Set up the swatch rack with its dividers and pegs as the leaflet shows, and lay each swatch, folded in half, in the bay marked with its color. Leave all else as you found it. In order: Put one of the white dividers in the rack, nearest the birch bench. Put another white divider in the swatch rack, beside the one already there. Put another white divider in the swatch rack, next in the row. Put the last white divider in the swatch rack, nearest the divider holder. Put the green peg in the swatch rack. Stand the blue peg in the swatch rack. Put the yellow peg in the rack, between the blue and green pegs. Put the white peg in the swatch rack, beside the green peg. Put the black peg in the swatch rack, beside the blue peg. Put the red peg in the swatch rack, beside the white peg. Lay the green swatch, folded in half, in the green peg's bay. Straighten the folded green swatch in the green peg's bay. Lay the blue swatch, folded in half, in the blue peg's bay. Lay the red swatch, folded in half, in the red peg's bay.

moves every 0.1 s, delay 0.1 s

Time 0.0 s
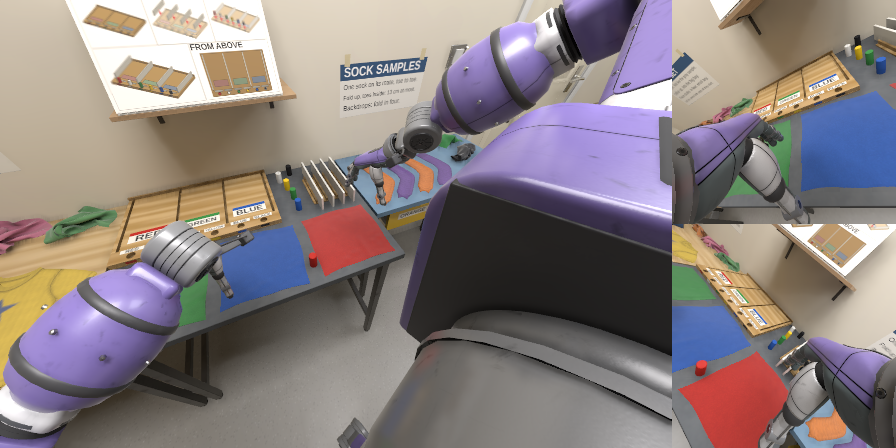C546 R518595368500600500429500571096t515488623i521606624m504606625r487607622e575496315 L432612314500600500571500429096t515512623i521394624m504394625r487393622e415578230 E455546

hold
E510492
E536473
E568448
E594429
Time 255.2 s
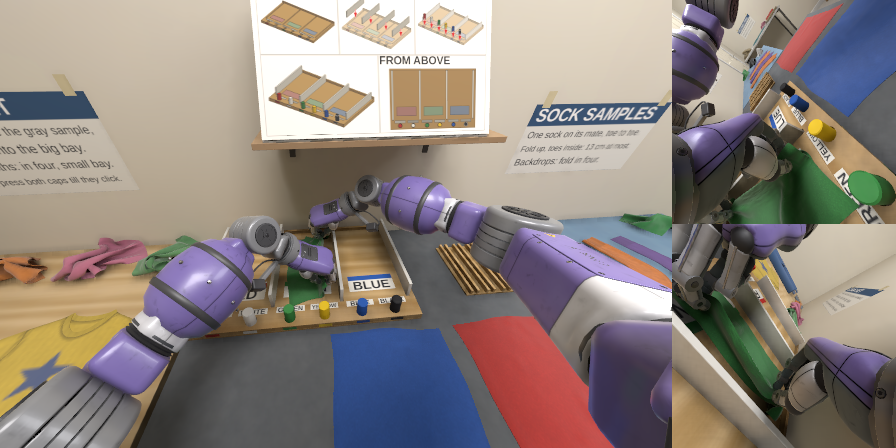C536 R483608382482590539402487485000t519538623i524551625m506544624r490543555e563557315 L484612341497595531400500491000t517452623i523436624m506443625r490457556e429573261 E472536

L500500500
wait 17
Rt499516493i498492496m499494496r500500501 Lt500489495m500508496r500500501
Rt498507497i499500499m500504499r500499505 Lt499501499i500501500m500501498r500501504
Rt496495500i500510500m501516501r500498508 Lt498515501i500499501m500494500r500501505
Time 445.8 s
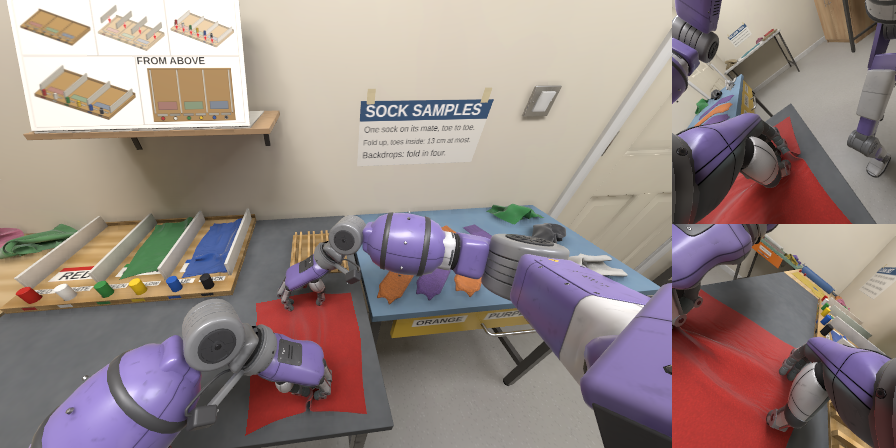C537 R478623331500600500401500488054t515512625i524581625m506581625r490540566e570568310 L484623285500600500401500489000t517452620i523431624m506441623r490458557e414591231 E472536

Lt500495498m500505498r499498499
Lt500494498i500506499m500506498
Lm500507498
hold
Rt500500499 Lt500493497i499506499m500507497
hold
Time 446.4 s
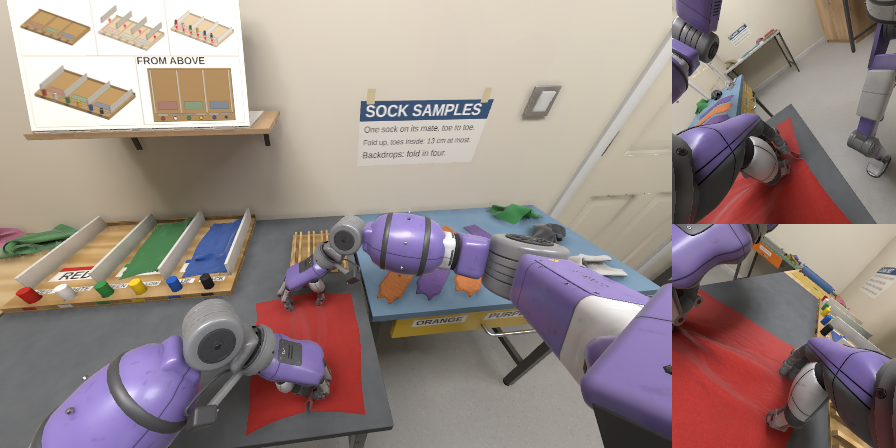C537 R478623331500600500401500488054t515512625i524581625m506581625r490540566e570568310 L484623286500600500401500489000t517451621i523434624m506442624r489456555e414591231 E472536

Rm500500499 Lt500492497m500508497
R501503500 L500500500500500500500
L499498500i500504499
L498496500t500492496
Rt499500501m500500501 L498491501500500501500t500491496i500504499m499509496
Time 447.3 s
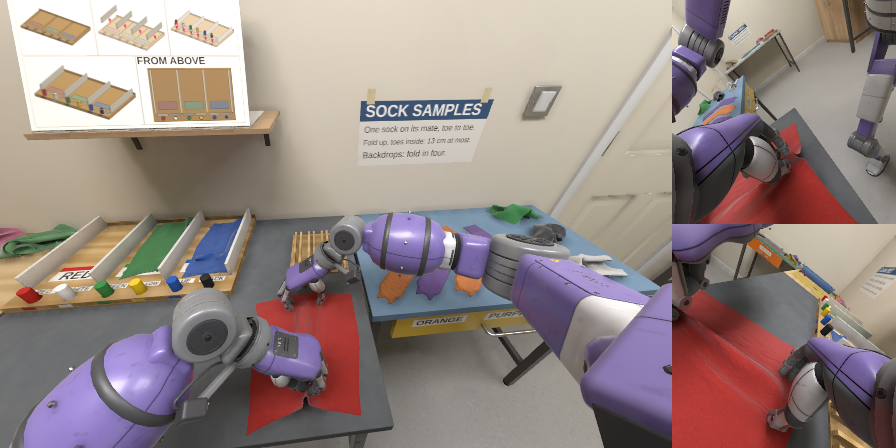C537 R478623331500600500401500488054t515512625i524581625m506582625r490540566e571568310 L483617286500600500401500489000t517451621i523437624m506443625r489456555e413589232 E472536

L499491501
hold
hold
L500500500
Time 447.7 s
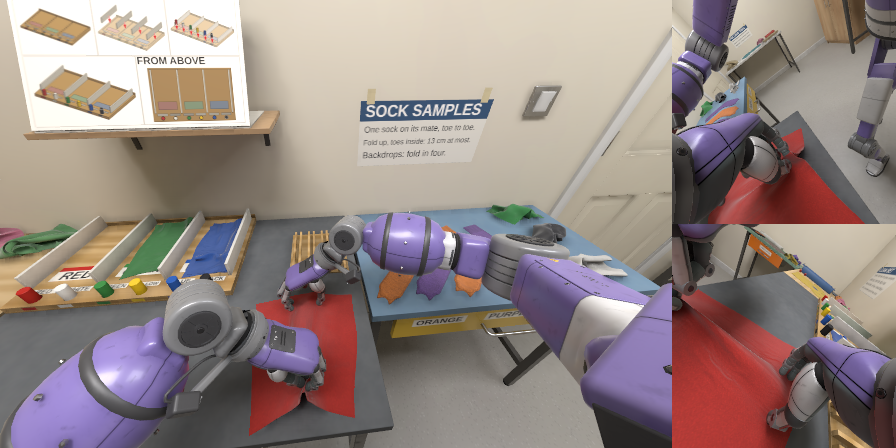C537 R478623331500600500401500488054t515513625i524581625m506582625r490540566e571568310 L482614286500600500401500489000t517451621i523437624m506443625r489456555e412588234 E472536

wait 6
R501502500
Rt500499499
hold
Rm500499500
hold
R500502500t500503501i500498500m500497500
Rt500506501i500495500m500495500
hold
R501503500500500499500t500505500i500495500m500495500
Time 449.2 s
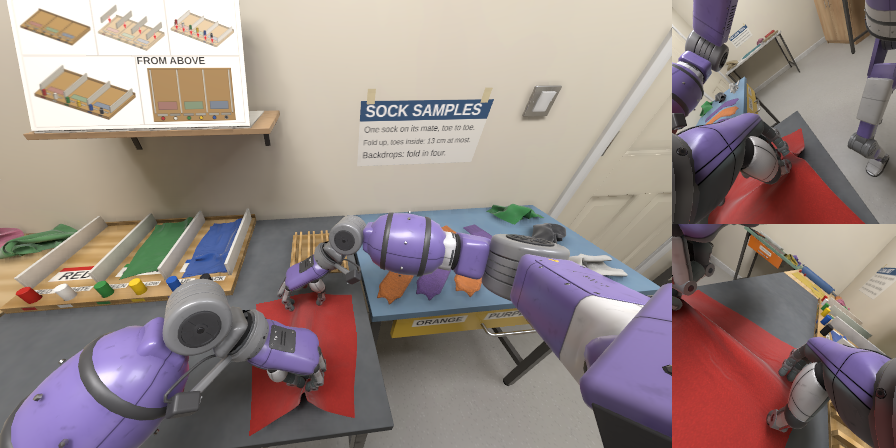C537 R478623331500600500401500488051t515513625i524578625m506579625r490540566e571568310 L482614286500600500401500489000t517451621i523437624m506443625r489456555e412588234 E472536

R500503500t500505500i500495500m500495500
Ri500495500
R501502500t500505500i500495500m500495500
Ri500495500m500495500
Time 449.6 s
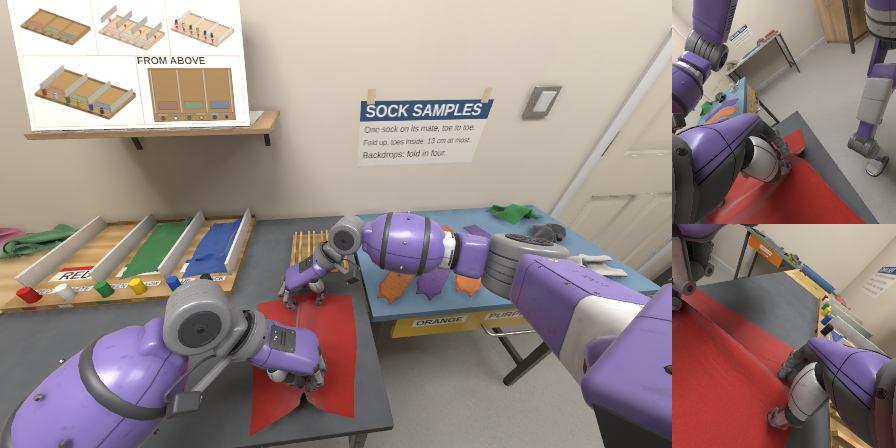C537 R478623331500600500401500488045t515515625i524573625m506576625r490540566e570568310 L482614286500600500401500489000t517451621i523437624m506443625r489456555e412588234 E472536

Rt500506500i500494500m500495500
Ri500494500m500495500
Rt500506500i500494500m500494500
Rt500507500i500493500m500494500
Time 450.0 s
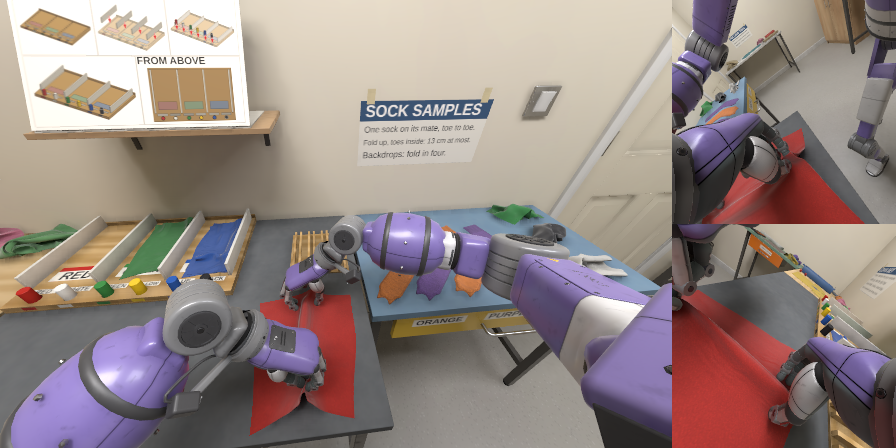C537 R478623331500600500401500488037t515518625i524570626m506571626r490540566e571568310 L482614286500600500401500489000t517451621i523437624m506443625r489456555e412588234 E472536

Rt500507499i499497499m500494499
Rt500507500m500494500
Rt500506500m500495500
Rt500505500m500495500
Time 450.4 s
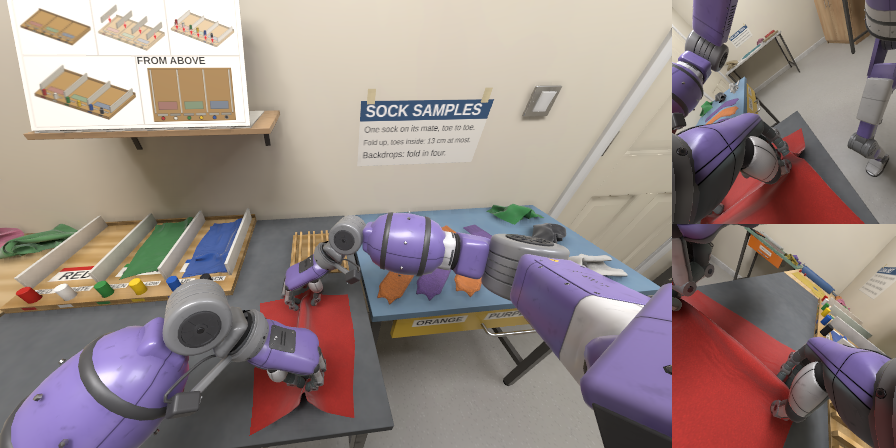C537 R478623331500600500401500488025t515526625i524568626m506564625r490540566e571568310 L482614286500600500401500489000t517451621i523437624m506443625r489456555e412588234 E472536

Rt500506500m500495500
Rt500507499m500495500
Rt500507499i500501500m500495500
R499502500t500503499m500494500
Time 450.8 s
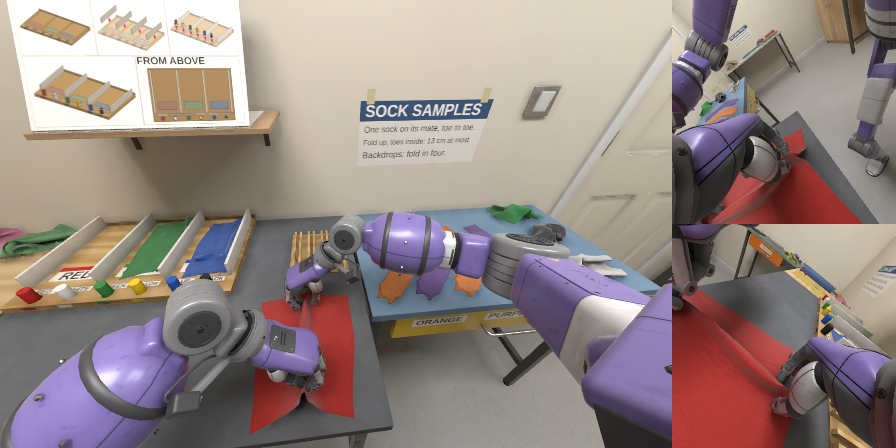C537 R479623331501600500401501488019t515528625i523566625m506558626r490540566e570568310 L482614286500600500401500489000t517451621i523437624m506443625r489456555e412588234 E472536

Rm500494500
Rm500494499
Rm500494499
Rm500494500
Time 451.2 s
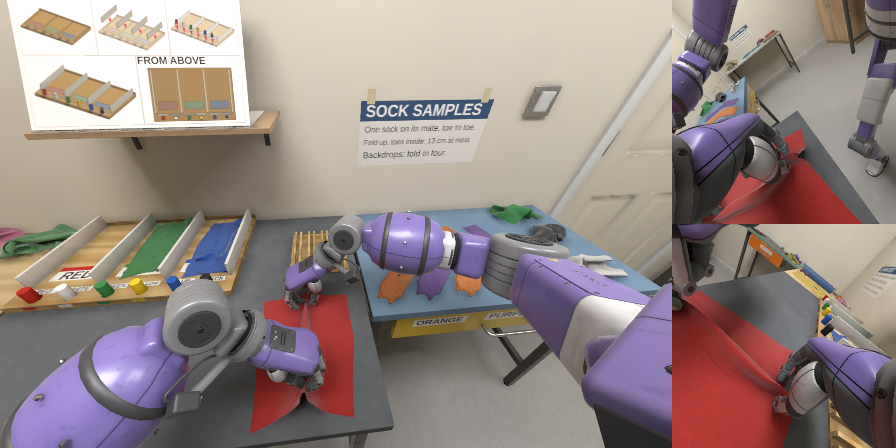C537 R478623331500600500401500488014t515531624i523567625m507552626r490540566e570568310 L482614286500600500401500489000t517451621i523437624m506443625r489456555e412588234 E472536

Rt500506499i500498500m499498499r500500499
R501502500t501513497i500494499m499495497r500500497
Rt502519494i499490498m499492495
R501502500t502516494r500500497
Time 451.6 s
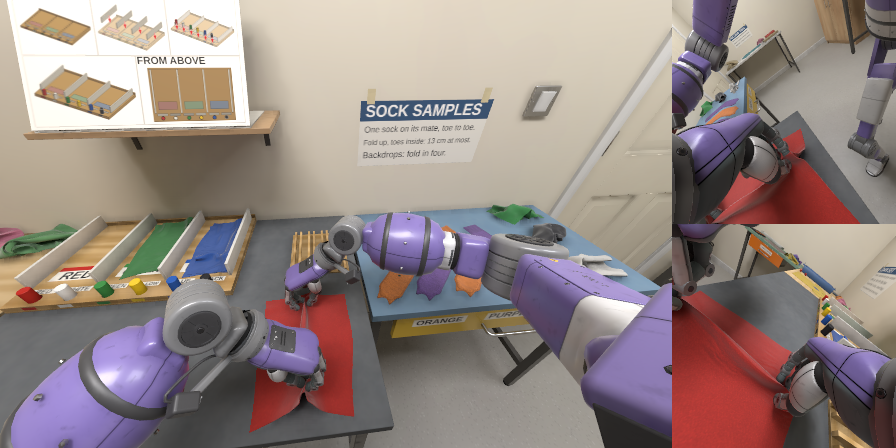C537 R478623331500600500401500488005t516537623i523565625m506549625r490540564e570568310 L482614286500600500401500489000t517451621i523437624m506443625r489456555e412588234 E472536

Rt501514495i499493498m499492496r500500497
Rt500513495m499491496
R500502500r500500497
Rt500513495r500501497
